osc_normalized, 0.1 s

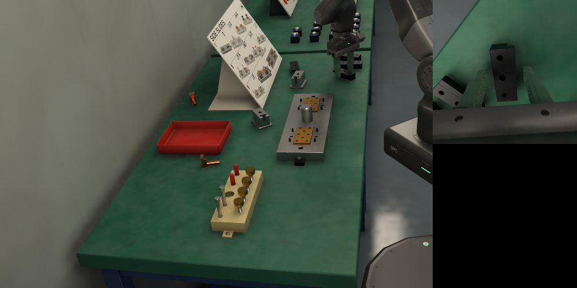R 33 -517 27, 0 0 -100, 98 20 0, 50. Base. Camera 1015 976 830, -26 -82 -51, -91 38 -15

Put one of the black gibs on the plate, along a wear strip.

[-0.002, 0.000, -0.006, 0.000, 0.000, 0.000, 0.10, 0.000, 0.000, 0.000]
